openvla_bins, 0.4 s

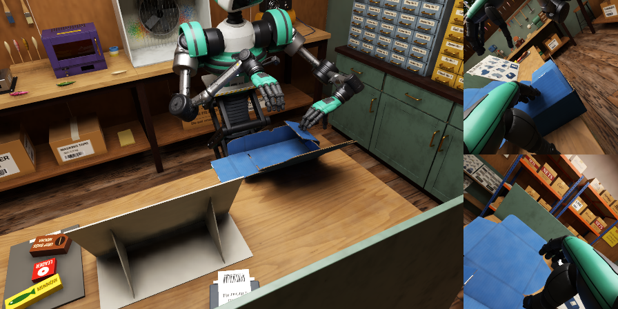R 152 -166 1160, 21 97 14, 32 7 -94, 78, tips 15 1 125, 21 93 126, 4 93 125, -13 93 122, -28 95 107. L 328 -113 1321, -21 86 47, 91 -1 42, 96, tips 15 12 123, 21 -105 124, 4 -106 125, -12 -106 121, -28 -104 102. Base. Camera 1584, -6 -81 -58

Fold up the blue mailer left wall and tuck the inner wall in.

135 138 106 135 126 129 219 128 125 128 128 132 128 128 131 128 128 132 128 128 131 127 128 127 128 127 128 129 255 128 128 128 128 128 128 128 128 128 128 128 128 128 128 128 128 128 128
